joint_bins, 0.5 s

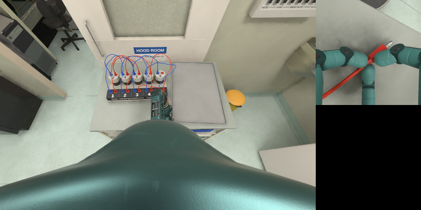R joints 0 14 78 -30 -109 -99, 383 -21 868, -31 20 -93, 9 98 18, 10, tips 0 -10 136, 16 9 134, -9 5 136. Torso joints 808. Base. Head 0 63. Camera 95 0 1682, 45 0 -89, 0 -100 0

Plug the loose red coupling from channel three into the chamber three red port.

128 124 162 124 110 110 0 128 128 128 128 128 128 128 128 128 128 128 128 128 128 128
